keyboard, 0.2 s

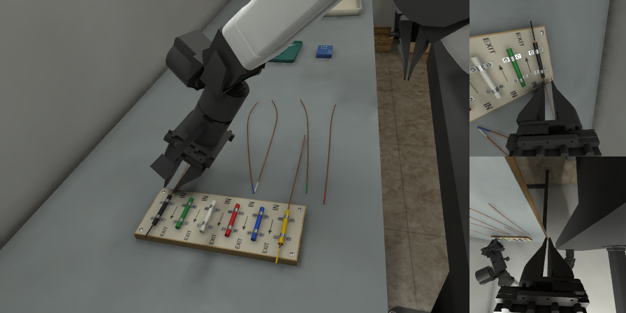R 299 334 642, -29 67 -69, 91 -3 -41, 4. L -139 384 432, -50 85 15, -80 -52 31, 14. Camera 1214, -6 61 79, 100 10 0

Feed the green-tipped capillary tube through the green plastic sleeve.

L> d6 r7 q1 x1
